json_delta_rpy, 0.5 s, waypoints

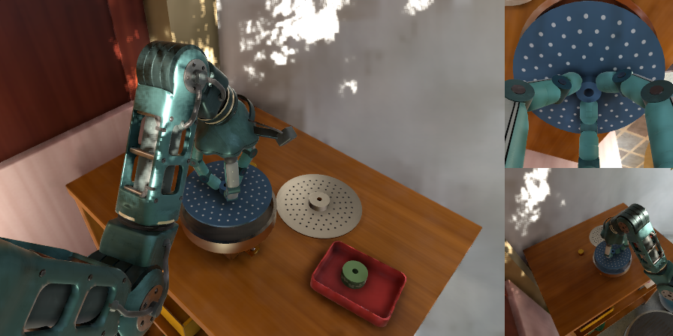R 474 103 128, 0 0 -100, -99 11 0, 18, tips 0 -17 152, 14 8 151, -16 9 150. Camera 152 -213 583, 57 46 -68, 64 -77 0

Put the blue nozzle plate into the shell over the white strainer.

{"arm": {"position": {"x": 0.9, "y": -0.7, "z": -6.9}, "rotation": {"roll": 0.0, "pitch": -0.5, "yaw": 0.0}, "grip": 0.02, "thumb": {"thumb_x": 0.0, "thumb_y": 14.0, "thumb_z": -7.0}, "index": {"index_x": -17.0, "index_y": -13.0, "index_z": -11.0}, "middle": {"middle_x": 17.4, "middle_y": -10.6, "middle_z": -10.4}}}
